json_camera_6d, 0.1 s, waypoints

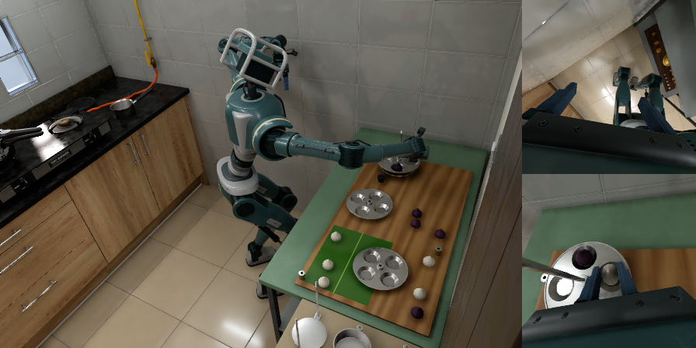R 654 -79 1702, 29 12 95, 95 9 -30, 29. L 110 -463 2001, 12 78 61, 27 57 -78, 110. Base. Camera 1143, -12 -78 -61
{"right": {"position": [0.654, -0.079, 1.702], "rotation": [0.124, -0.989, 0.085, 0.950, 0.094, -0.297], "gripper": 0.029}, "left": {"position": [0.110, -0.463, 2.001], "rotation": [0.954, -0.262, 0.146, 0.274, 0.566, -0.777], "gripper": 0.110}, "base": [0.000, 0.000, 0.000]}

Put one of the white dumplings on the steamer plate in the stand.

{"right": {"position": [0.655, -0.070, 1.708], "rotation": [0.124, -0.989, 0.085, 0.950, 0.093, -0.299], "gripper": 0.028}, "left": {"position": [0.111, -0.463, 2.001], "rotation": [0.954, -0.262, 0.145, 0.274, 0.566, -0.777], "gripper": 0.110}, "base": [0.000, 0.000, 0.000]}
